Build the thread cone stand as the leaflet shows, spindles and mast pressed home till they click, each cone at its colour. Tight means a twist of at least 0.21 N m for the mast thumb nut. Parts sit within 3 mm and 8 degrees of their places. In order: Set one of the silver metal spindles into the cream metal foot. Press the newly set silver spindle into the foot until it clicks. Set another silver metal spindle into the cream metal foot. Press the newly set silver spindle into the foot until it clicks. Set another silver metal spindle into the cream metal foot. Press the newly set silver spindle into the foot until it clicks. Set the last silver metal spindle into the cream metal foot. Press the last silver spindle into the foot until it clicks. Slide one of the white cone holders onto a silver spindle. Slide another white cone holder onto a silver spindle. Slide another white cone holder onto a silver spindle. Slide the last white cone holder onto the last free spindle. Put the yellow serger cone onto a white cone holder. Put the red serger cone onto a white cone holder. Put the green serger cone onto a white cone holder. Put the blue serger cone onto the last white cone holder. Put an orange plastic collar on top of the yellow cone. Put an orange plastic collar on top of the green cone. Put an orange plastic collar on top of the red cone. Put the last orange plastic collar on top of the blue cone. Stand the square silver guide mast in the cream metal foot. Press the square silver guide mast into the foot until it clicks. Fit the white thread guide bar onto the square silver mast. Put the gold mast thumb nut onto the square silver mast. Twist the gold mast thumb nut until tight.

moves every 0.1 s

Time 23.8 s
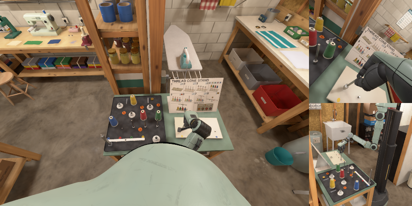C554 R554692345501600508506492600000t522543649i522564651m508554576r486551568e504665248 E512554

R500495500
R500500500
hold
hold
hold
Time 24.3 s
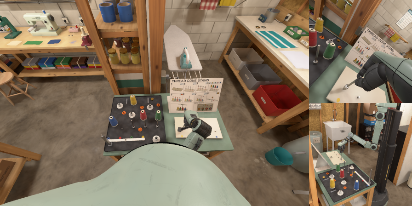C554 R554692345501600508506492600000t520543649i522564651m508554576r486551568e504665248 E512554

R500501500
R500502500
R499502500
R499502500
R500503500
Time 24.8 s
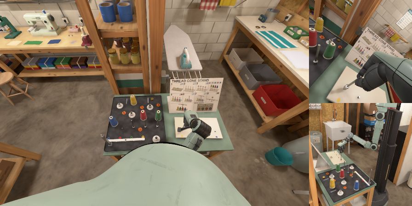C554 R554692345501600508506492600000t520543649i522564651m508554576r486551568e504665248 E512554

R500503500
R500505500
R500506500
R500504500
hold
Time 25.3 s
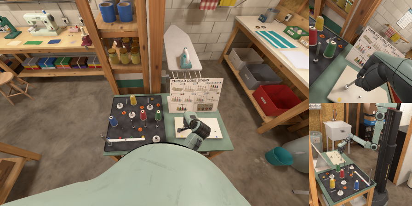C554 R554695346501600508506492600000t520543649i522564651m508554576r486551568e504665248 E512554

hold
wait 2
R499504500t500507498i501494498
R499507501t499500500i500501500
Rt500499500
R500500500
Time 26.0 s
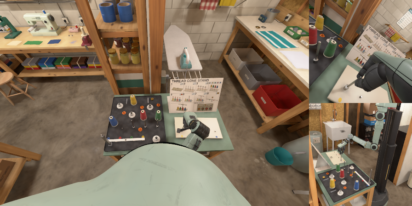C554 R554697346501600508506492600000t519540650i522564651m508554576r486551568e503665247 E512554

R500499500i500503501
R500496500t500501500i499504501
R500490499t501497499i499508500m500500501r500500501
R499486496t500493499i497516500m500499506r500498505
R499484491t500491500i498515500m500498509r500499506
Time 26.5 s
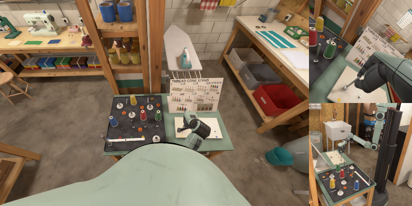C554 R553694345501600508506492600004t520539649i521569651m508554577r486551568e504665247 E512554

R499486486t500490500i499510499r500499506
R499492485t500491500i500505499m500501504r500499506
R499499487t500495500i500503499m500500503r500499505
R500503493t500499500m500500503r500499504
R500506498t500502500
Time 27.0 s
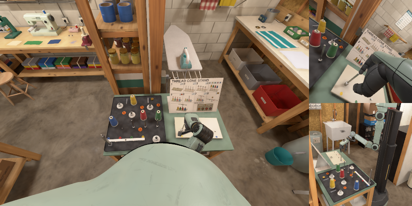C554 R553689339501600508506492599023t520526649i520583650m508553587r486549578e501666245 E512554

R500508500m500500502
R500509500
R499511500
R499512499
R500512499
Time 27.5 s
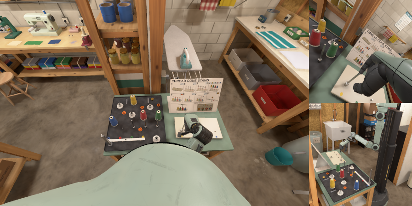C554 R553691339501599510506490599021t520528649i520584650m508553589r486548580e501666244 E512554

hold
hold
R499498500t500502500i500502501
R496486501t500504499i500499500
R483479507498505500500t500508499i501493499m500500497r500500497
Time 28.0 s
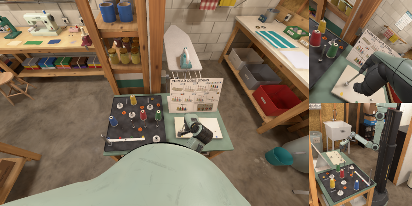C554 R553689339501600509506491599021t520529649i520585650m508553589r486548580e501666244 E512554

R468481511499509500500t500508498i501492498m500500496r500500496
R462489512500511500500t500498500i500501500m500500501r500500501
R463496512500512500500i499503501
R465501512500513501500
R467503513501513501500t500498501
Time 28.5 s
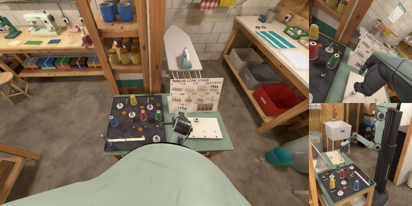C554 R534683345503600507528493596018t520531648i520583650m508552589r486548580e499665239 E512554

R467503513501512500500i500499500
R465503512500512500500
R464504512500512501500
R465504512500511501500
R467503512500510501500
